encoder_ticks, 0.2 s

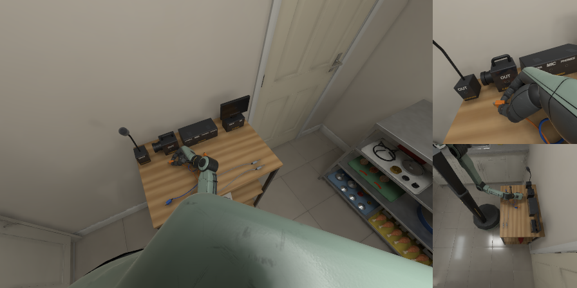R joints 73 7 91 48 -64 4, 427 -446 908, 69 32 -65, 40 -92 -3, 0, tips 19 44 147, 22 68 149, 8 54 76, -13 51 67. Torso joints 722. Base. Head -71 53. Camera 54 -70 1694, 20 -57 -80, -95 -32 0
2875,2128,3079,2597,1324,2089,0,19,44,147,22,68,149,8,54,76,-13,51,67,722,0,0,2048,1240,2651

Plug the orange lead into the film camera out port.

2876,2136,3099,2582,1281,2235,0,23,68,138,27,43,137,8,54,76,-13,51,67,722,0,0,2048,1240,2651
